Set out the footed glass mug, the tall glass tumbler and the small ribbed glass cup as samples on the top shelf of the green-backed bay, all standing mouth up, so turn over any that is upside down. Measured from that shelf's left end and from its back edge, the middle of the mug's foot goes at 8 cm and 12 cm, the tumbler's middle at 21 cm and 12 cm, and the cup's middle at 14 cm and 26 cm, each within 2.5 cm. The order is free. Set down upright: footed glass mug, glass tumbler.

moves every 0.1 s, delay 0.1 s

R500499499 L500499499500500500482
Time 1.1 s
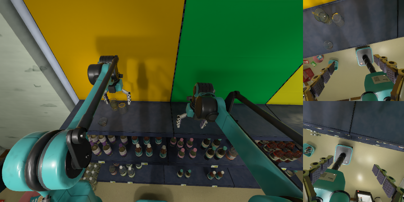C543 R555641346500600500600500496116e546553243 L452626379500600500600500495116e456557271

L499503505500499500500
L496511515501496500500
L493519526502491501500
L491525534503486501500
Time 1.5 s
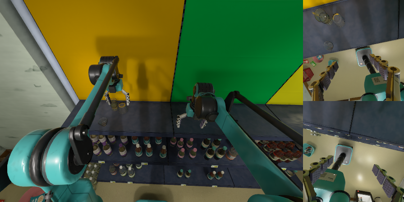C543 R555641347500600500600500496116e546553243 L452628382500600501600500498098e456558273

L490528538504481502500
R500498498 L490529539504478502500
L490529538505477502500
L490529538505477502500
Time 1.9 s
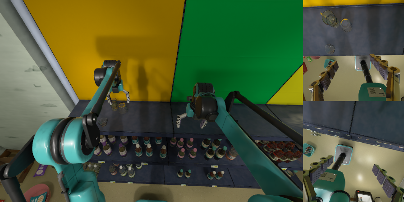C543 R555641346500600500600500496116e546553242 L449637394498600504598502518098e455562283

L490528538505477502500
L490528539505477502500
L490529539505477502500
L490530539505477502500
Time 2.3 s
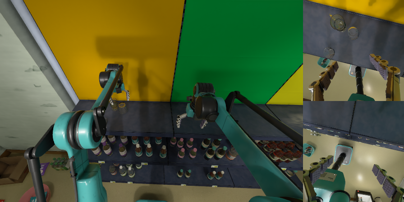C543 R555641346500600500600500496116e546553242 L446647407494600507590502543098e454568294

L491530537505477502500
L491530536505477502500
L491531535505480502500
L491533534504484501500
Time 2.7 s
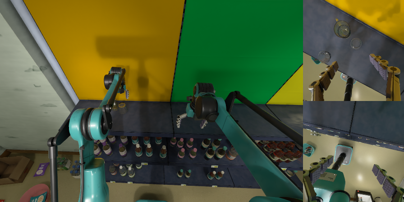C543 R555641346500600500600500496116e546553242 L443657419490599510576501565098e454577305

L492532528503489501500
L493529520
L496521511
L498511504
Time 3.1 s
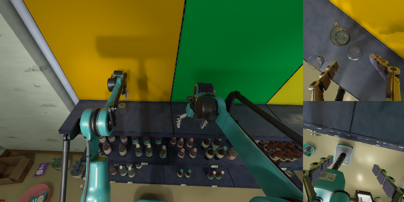C543 R555641346500600500600500496116e546553242 L440668428487599511568500573098e453588314

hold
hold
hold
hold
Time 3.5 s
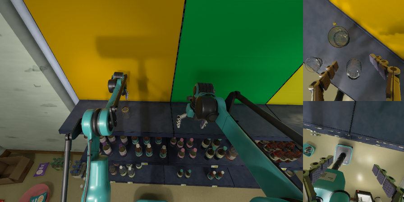C543 R555641346500600500600500496116e546553242 L440670429487598512568500574098e453590315

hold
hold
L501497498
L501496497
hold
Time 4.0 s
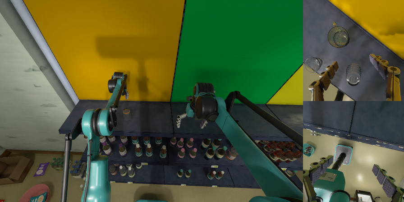C543 R555641346500600500600500496116e546553242 L440670429487598512568500573098e453590315

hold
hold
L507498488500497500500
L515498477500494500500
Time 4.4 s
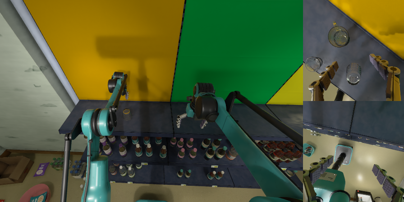C543 R555641346500600500600500496116e546553242 L440669428487598512567500574098e453589315

L526497463500490500500
L531499455500487500500
L529511458500488500500
L521526467500490500500
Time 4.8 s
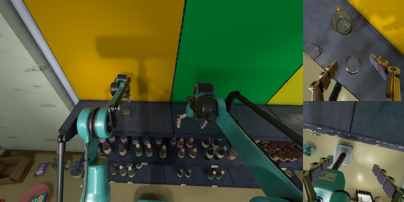C543 R555641346500600500600500496116e546553242 L448669418486598511559500580098e456581309

L510537482499494500500
L502540493
L498534499
L498525499
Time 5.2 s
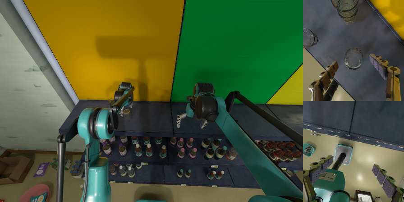C543 R555641346500600500600500496116e546553242 L451681412485598510554500584098e458579307

L498515498
L499507498
hold
R500499499 L500500499
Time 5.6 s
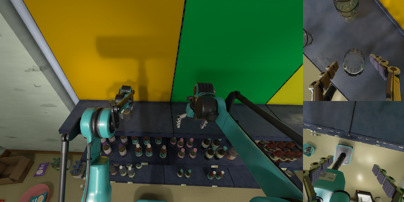C543 R555641346500600500600500496116e546553242 L450686412485598509554500584098e458582309

hold
L500499499500500500460
L500498499500500500460
L500498498500500500460
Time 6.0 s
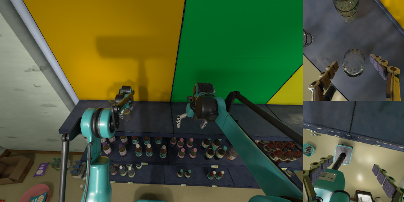C543 R555641346500600500600500496116e546553242 L451687412485599509554500584092e458582309

L500498498500500500460
L500498499500500500460
L500498499500500500490
R499499500500500501494 L500496499500500500490
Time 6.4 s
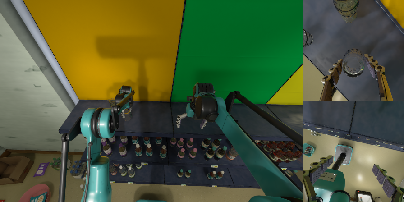C543 R555641346500600500600500496116e546553242 L451687412485599509554500584066e458582310

R495501507501500504500 L501486498501500500490
R491504514501501508500 L502474497
R488506519502501514500 L509461493500499498500
R487506520502502519500 L516454489498498494500
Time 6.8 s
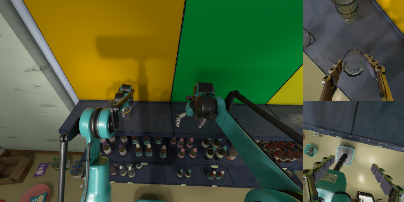C543 R554642349495600500600505495110e546553244 L451682412486598509554500584066e458581308

R488506519503502522500 L522458486496497488500
R489505518503502523500 L524466485495496483500
R489504517504502523500 L523475485494494479500
R488504517504502524500 L522480485493494477500
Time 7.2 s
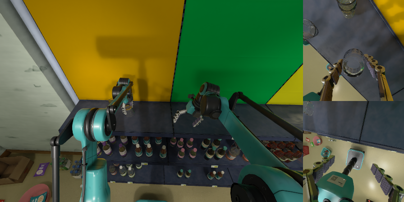C543 R549644355472596503596528494110e547554252 L457670408498600505550497586066e457576303

R488504518503502524500 L522483486492494476500
R488504518503502524500 L523484485492494475500
R488504518503502524500 L524486485492493475500
R489503517503503524500 L525487484493493476500
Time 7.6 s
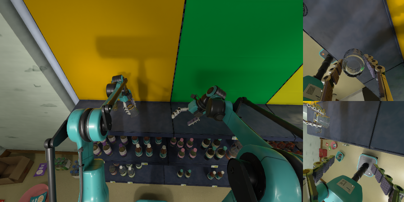C543 R545647362445583508583555493110e552556262 L466665403527596497542492591066e454575302

R489503516503503524500 L525487484493493476500
R489503516503502523500 L526488483493494476500
R489503516504502523500 L525488484493494475500
R488504517503502523500 L525489484493494475500
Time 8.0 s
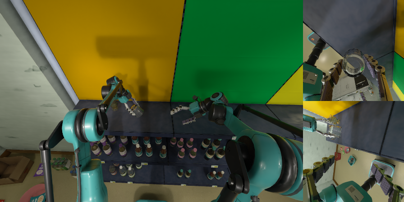C543 R542648367428568512568573493110e556559269 L473662399548588493533490594066e452575302

R488503517503502524500 L525489485492494476500
R488503517503502524500 L525489485492494476500
R488503516503502524500 L525489484492494476500
R488503516503502524500 L525490484493494476500
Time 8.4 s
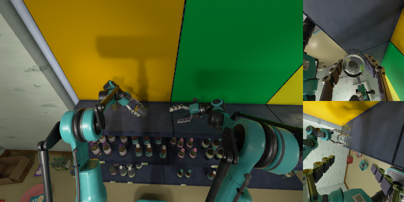C543 R538650374412544517544590495110e562566283 L482658394572569490523490597066e449576302

R488503515503502524500 L525490484493494476500
R487502515503502523500 L525490485493494476500
R486502515503502523500 L525490486492494475500
R484502515503502522500 L525490486492494475500
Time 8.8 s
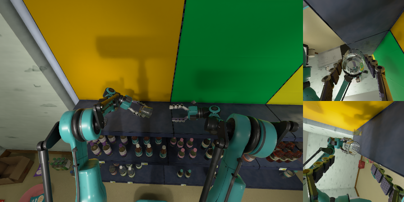C543 R534651379404522519522598497110e566573291 L489656390586550491515493599066e448576303

R481502513503502519500 L527490486493494476500
R479502509502501514500 L529490486493494477500
R483500505501501508500 L530491488495495482500
L528493490496497487500
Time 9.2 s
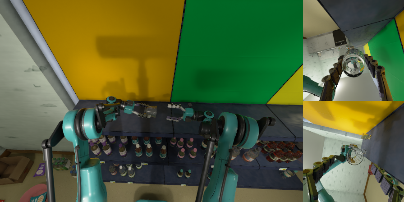C543 R528652383402502521502600500110e567582301 L498654386596526494507498600066e448579305

L520495493
L512497496
hold
hold
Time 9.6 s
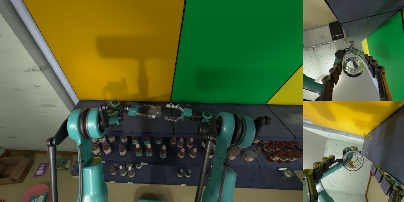C543 R527652384402500522500600500110e566583303 L504652384598518495505500600066e450580307

L499498499
hold
hold
R500498498
R500497497
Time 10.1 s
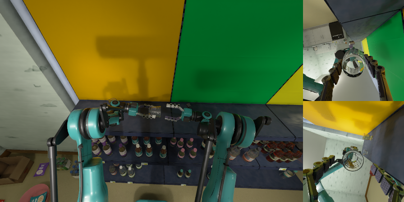C543 R527652384402500522500600500110e567583302 L505652384598517495505500600066e450580307

hold
hold
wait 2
R488498499
R476499499
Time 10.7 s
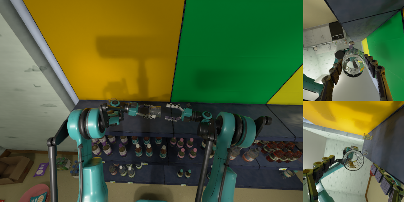C543 R527652383402500522500600500110e567583302 L505652384598518495505500600066e450580307

R465499500
R462499500
R467499500
R475499499
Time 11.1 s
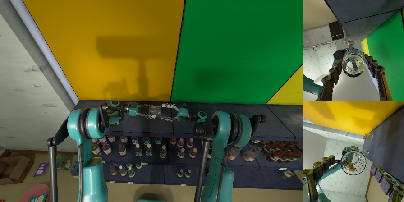C543 R518652384402500522500600500110e562582303 L505652384598518495505500600066e450580307

R485499498
R491498498
hold
R498498499
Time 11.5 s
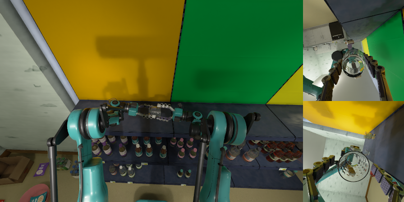C543 R512652384402500522500600500110e559581303 L505652384598518495505500600066e450580307

hold
R500499499501500501460
R500498499501500501460
R500498498500500500460
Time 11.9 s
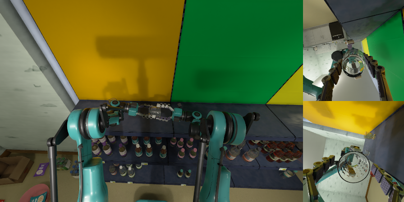C543 R511652384402499522500600500106e559582303 L505652384598518495505500600066e450580307

R500498498500500500460
R500499498500500500460
R500498498500500500490
R500498499500500500490 L500498499500500500532
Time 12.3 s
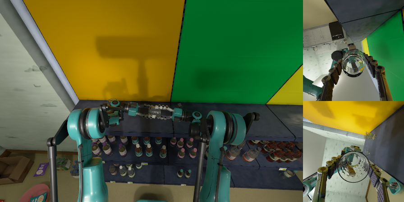C543 R511652384402500522500600500076e559581303 L504652384598518495505500600066e450580307

R500498499500500500490
hold
hold
hold
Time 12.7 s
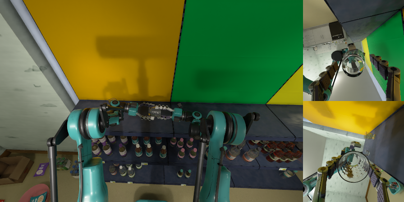C543 R511652384402500522500600500076e559581303 L504652384598517495505501600098e450580307

hold
R507498498 L492497499
R520499498 L478495500
R537500501500500497500 L462493502502501502500
R551501505500500491500 L451493505506504506500
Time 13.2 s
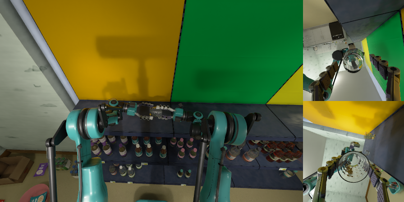C543 R514652384402500522500600500076e560582303 L501652385598518495505501600098e449580307

R555503510500500484500 L450495508510506510500
R553504513499500479500 L456497509513509514500
R548505515499500476500 L464500510515510516500
R544505517499500475500 L469501511515511518500
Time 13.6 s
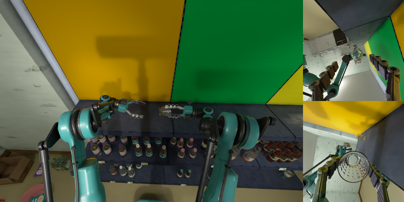C543 R531654387404516522517599500076e566580300 L486651388595529491512491599098e444580306

R542506518499500474500 L471502512516511518500
R541506519499500474500 L473503513516511518500
R541507521499501474500 L473503514516510518500
R541506522500501474500 L473504515516510518500
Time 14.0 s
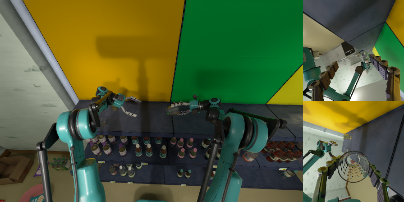C543 R545656394412543521544590498076e568578296 L476652392586548487527477594098e442580305

R540506522500501474500 L473504515516510518500
R540506522500500473500 L474504515516511518500
R539507523499500473500 L474504515516511518500
R539507523499500473500 L474504516516510518500
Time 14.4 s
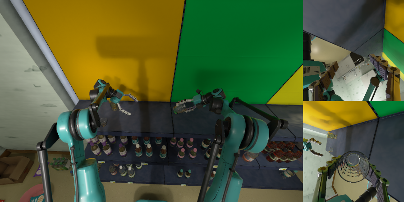C543 R560659402431569520570571497076e568578297 L467654398572568488545467583098e443580306

R540507524500501474500 L474504516516510518500
R540506524500500474500 L473504516517510518500
R540506523500500473500 L473503516517511518500
R539507523500500473500 L473503516517511518500
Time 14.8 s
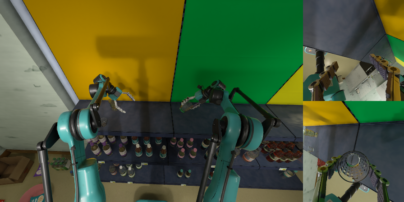C543 R571662408450585519586551496076e568580298 L460656403558581493559464572098e443579305

R539508523500500473500 L473503516516510518500
R539509524500500473500 L473503516516510517500
R539513525500500474500 L473503516516510518500
R541518526500500474500 L473503516516510518500
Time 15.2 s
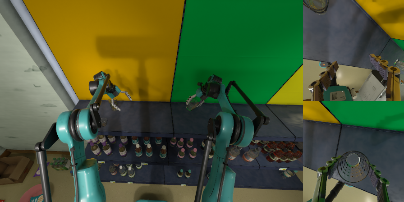C543 R584665416477596518597524496076e567584303 L451657409542591503573465558098e444578304

R539525524500500478500 L473503516516511518500
R534533521500500485500 L474503516516511518500
R525536515501500491500 L474503516517511518500
R514534508 L474503516517510518500
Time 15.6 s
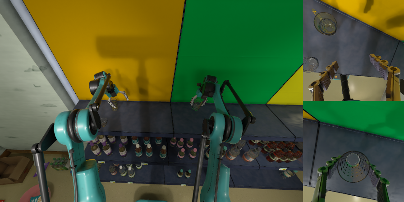C543 R597673423498599517600502496076e567592310 L443659414524596515586471542098e446576301

R506525503 L474503516517510518500
L473503516516510518500
L473503516516510518500
L472504518516511518500
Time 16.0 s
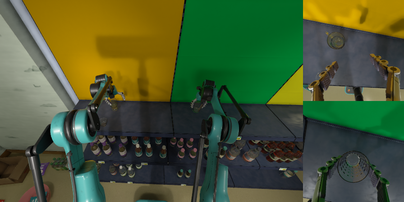C543 R599682425501598517600500496076e568598313 L434660420508595531595483527098e446573298

L470507520515510516500
L466510523514509515500
L467513523511506511500
L474517521
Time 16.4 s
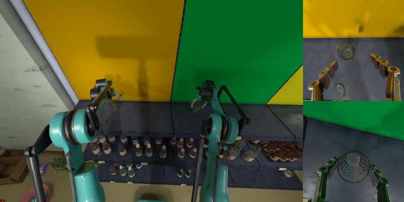C543 R599682425501598517600500496076e568598313 L424663427496589546599496515098e446573298

L482515515
L491510508
hold
hold
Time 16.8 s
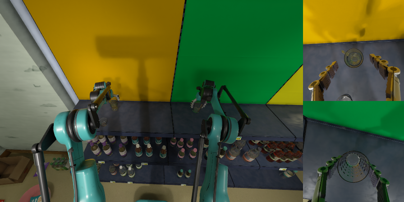C543 R599682425501598517600500496076e568598313 L419668432494587549599499513098e444577302

hold
hold
hold
R499500499
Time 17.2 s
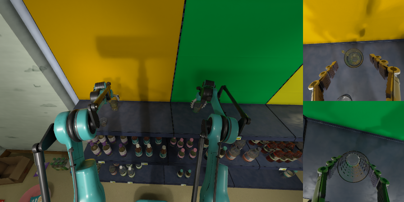C543 R599682425501598517600500496076e568598313 L419668433494587550599499513098e444577303

R500502499
R500503498
R500504498
R500504498
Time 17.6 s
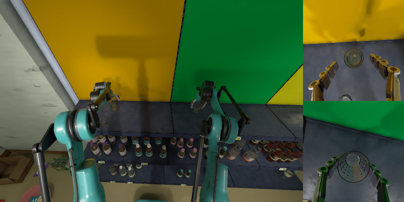C543 R599683425501598517600500496076e568598313 L419668433494587550599499513098e444577303

R500504499
R500504499
R499503499
R499503498
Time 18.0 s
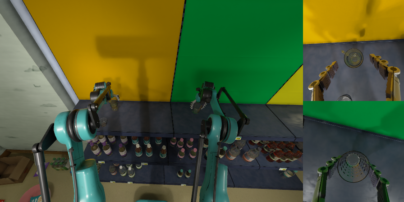C543 R599685425501598517600500496076e568599314 L419668433494587550599499513098e444577303

R499504498
R500498499
R500498499
hold
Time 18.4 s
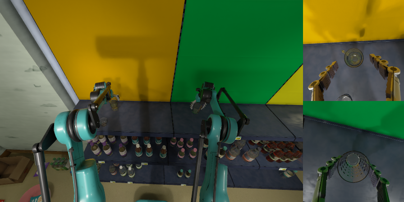C543 R599686425500598518600500496076e569599314 L419668433494587550599499513098e444577303

hold
hold
hold
R500498498500500500527
hold
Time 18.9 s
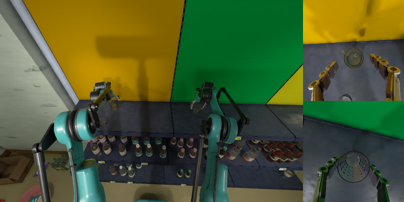C543 R599686425501598517600500496076e568599314 L419668433494587550599499513098e444577303

hold
hold
hold
R500489498
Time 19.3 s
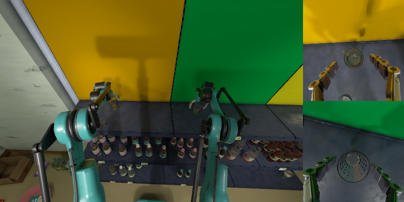C543 R599685425501598517600500496104e568599314 L419668433494587550599499513098e444577303

R500474496
R504458491
R511447485500500500512
R524449478
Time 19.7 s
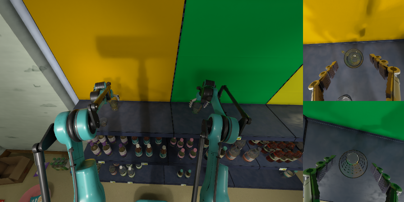C543 R599680424501598517600500496104e568596312 L419668432494587549599499513098e444577302

R538458472
R550471467
R556482465
R558488464
